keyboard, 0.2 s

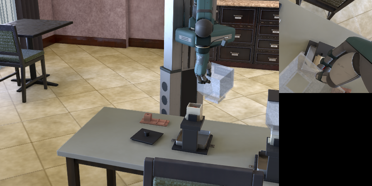R 298 533 1547, 40 78 49, -51 63 -58, 2, tips 15 37 124, 23 53 125, 5 54 125. Base. Camera 1585, 0 36 93, 100 1 0

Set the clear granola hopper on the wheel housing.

> a27 r14 s19 k3 q9 x2
